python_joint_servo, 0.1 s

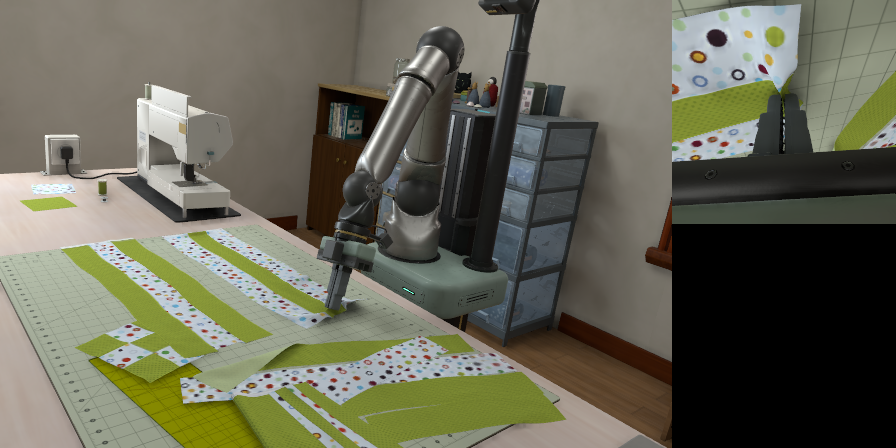R joints -53 19 -27 129 40 14 -11, 454 225 28, 35 19 -92, -7 98 18, 2. Torso joints 485. Camera 1086 1019 497, -59 -75 -29, -80 59 10
arm.servo_j([-0.921, 0.330, -0.478, 2.243, 0.694, 0.238, -0.187])
arm.gripper.move(0.002)
torso.move(0.485)

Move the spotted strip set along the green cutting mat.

arm.servo_j([-0.939, 0.345, -0.464, 2.234, 0.767, 0.237, -0.227])
arm.gripper.move(0.000)
